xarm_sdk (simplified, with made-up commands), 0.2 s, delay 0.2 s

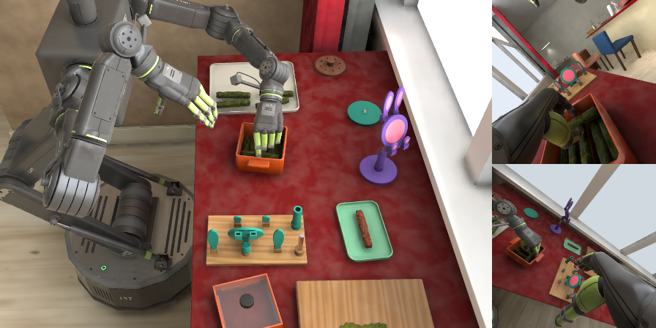R 299 -292 320, -1 0 -100, 100 -7 -1, 96, tips 15 -12 123, 21 106 124, 4 106 125, -13 107 122, -28 104 102. L 462 -156 47, -4 -39 -92, 9 92 -39, 12, tips 16 -27 124, 15 -64 125, 7 -45 64, -10 -41 58, -22 -41 52. Base. Camera 467 -1131 1142, -3 65 -76, 100 4 0
right.set_servo_cartesian([299.2, -292.2, 320.4, -179.6, -0.2, 86.0])
right.set_gripper_position(850)
right.move_thumb(14.9, -12.0, 123.1)
right.move_index(21.1, 105.6, 124.2)
right.move_middle(3.9, 106.3, 125.3)
right.move_ring(-12.6, 106.7, 121.6)
right.move_little(-28.2, 104.4, 102.2)
left.set_servo_cartesian([462.2, -155.8, 47.2, -156.9, -0.1, 174.2])
left.set_gripper_position(110)
left.move_thumb(15.7, -27.2, 123.5)
left.move_index(15.2, -64.1, 125.1)
left.move_middle(6.7, -44.9, 63.9)
left.move_ring(-9.5, -41.0, 57.6)
left.move_little(-21.7, -41.0, 52.0)
base.move(0.0, 0.0, 0.0)

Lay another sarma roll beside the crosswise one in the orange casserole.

right.set_servo_cartesian([299.5, -292.6, 320.3, -179.6, -0.1, 86.0])
left.set_servo_cartesian([455.1, -120.3, 93.0, -167.5, 0.0, 174.9])
left.set_gripper_position(116)
left.move_thumb(15.2, -28.6, 124.0)
left.move_index(15.1, -66.7, 125.3)
left.move_middle(6.7, -44.9, 69.1)
left.move_ring(-9.5, -39.5, 62.3)
left.move_little(-21.7, -40.0, 55.6)
base.move(0.1, 0.2, 0.0)
